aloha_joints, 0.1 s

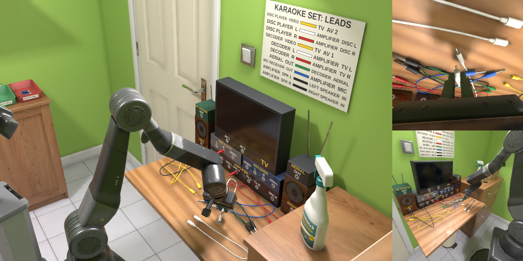R joints 25 31 96 30 36 -61, 512 -204 858, 44 12 -89, -25 97 1, 11. Torso joints 365. Base. Camera -393 -850 1822, 66 57 -49, 65 -76 -1
[0.442, 0.542, 1.670, 0.521, 0.628, -1.072, 0.10, 0.365, 0.000, 0.000, 0.000]

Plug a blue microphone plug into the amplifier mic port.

[0.330, 0.476, 1.792, 0.367, 0.455, -0.647, 0.00, 0.365, 0.000, 0.000, 0.000]
